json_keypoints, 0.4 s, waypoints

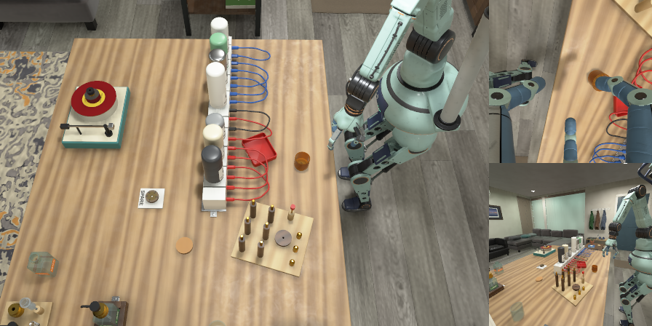R 283 279 192, 11 10 -99, 96 -28 8, 78, tips 0 -47 147, 40 23 147, -41 23 147. Base. Camera 608 1108 1469, 0 -50 -87, -100 0 0
{"arm": {"points": [269.8, 267.2, 310.4, 236.1, 292.7, 188.0, 329.6, 265.8, 195.6], "thumb": [0.0, -46.7, 146.6], "index": [40.4, 23.1, 146.6], "middle": [-40.8, 23.5, 146.5]}, "base": [0.0, 0.0, 0.000]}

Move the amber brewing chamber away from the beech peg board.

{"done": true}
